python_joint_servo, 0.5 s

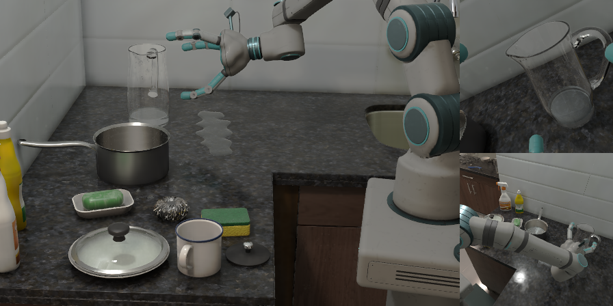R joints 53 31 17 72 96 58 25, 661 -451 190, 97 10 -20, -10 -59 -80, 170, tips 0 -95 179, 82 48 179, -82 47 179. Camera 135 1433 763, 19 -90 -39, -98 -21 2
arm.servo_j([0.930, 0.549, 0.300, 1.261, 1.669, 1.008, 0.442])
arm.gripper.move(0.170)
arm.move_thumb(0.000, -0.095, 0.179)
arm.move_index(0.082, 0.048, 0.179)
arm.move_middle(-0.082, 0.047, 0.179)

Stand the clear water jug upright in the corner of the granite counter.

finish()
